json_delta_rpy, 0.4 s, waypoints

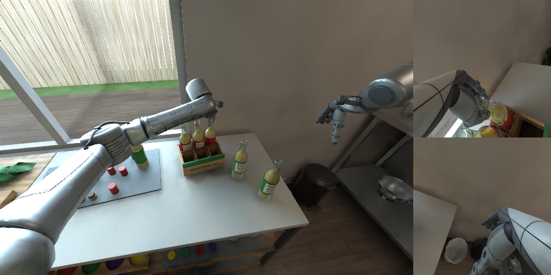R 607 -434 1132, 0 1 -100, 98 -20 -1, 104, tips 9 -10 133, 25 112 135, 7 113 135, -11 113 131. L 796 -10 1032, 0 0 -100, -96 26 0, 18, tips 16 -32 134, 26 -68 136, 7 -65 135, -11 -47 60. Base. Camera 143 -2 1486, 76 1 -65, 1 -100 0

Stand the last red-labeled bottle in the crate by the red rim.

{"right": {"position": {"x": -0.5, "y": 0.1, "z": 0.5}, "rotation": {"roll": 0.0, "pitch": -0.1, "yaw": 0.0}, "thumb": {"thumb_x": 0.0, "thumb_y": 0.1, "thumb_z": 0.0}, "index": {"index_x": 0.0, "index_y": -0.1, "index_z": 0.0}, "ring": {"ring_x": 0.0, "ring_y": -0.1, "ring_z": 0.0}}, "left": {"position": {"x": -0.7, "y": 0.0, "z": 0.7}, "grip": 0.17, "thumb": {"thumb_x": 0.0, "thumb_y": 1.1, "thumb_z": 0.0}, "index": {"index_x": 0.1, "index_y": -1.0, "index_z": 0.0}, "middle": {"middle_x": 0.1, "middle_y": -0.6, "middle_z": 0.1}, "ring": {"ring_x": 0.0, "ring_y": 0.6, "ring_z": 0.1}}, "base": {"forward": 0.1, "left": -0.2, "turn_left": 0.0}}
